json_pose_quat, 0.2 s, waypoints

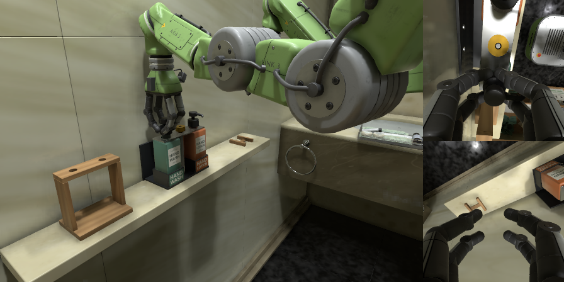R 512 -248 235, 32 -4 -95, 40 91 10, 29, tips 18 -23 147, 18 23 147, -18 22 147, -18 -22 146. L 601 48 164, 0 1 -100, -100 -7 0, 1, tips 20 8 145, 18 -9 145, -18 -11 145, -18 12 146. Base. Camera 67 532 386, 58 -74 -35, -79 -61 -1
{"right": {"position": [0.512, -0.248, 0.235], "rotation": [0.164, 0.211, 0.964, 0.016], "gripper": 0.029, "thumb": [0.018, -0.023, 0.147], "index": [0.018, 0.023, 0.147], "middle": [-0.018, 0.022, 0.147], "ring": [-0.018, -0.022, 0.146]}, "left": {"position": [0.601, 0.048, 0.164], "rotation": [0.004, -0.733, 0.680, 0.001], "gripper": 0.001, "thumb": [0.020, 0.008, 0.145], "index": [0.018, -0.009, 0.145], "middle": [-0.018, -0.011, 0.145], "ring": [-0.018, 0.012, 0.146]}, "base": [0.000, 0.000, 0.000]}

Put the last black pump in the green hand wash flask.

{"right": {"position": [0.513, -0.248, 0.235], "middle": [-0.018, 0.022, 0.146]}, "left": {"position": [0.601, 0.048, 0.162], "rotation": [0.000, -0.698, 0.716, 0.002], "gripper": 0.000, "thumb": [0.019, -0.003, 0.140], "index": [0.018, 0.010, 0.135], "middle": [-0.018, 0.009, 0.136], "ring": [-0.018, -0.009, 0.136]}}
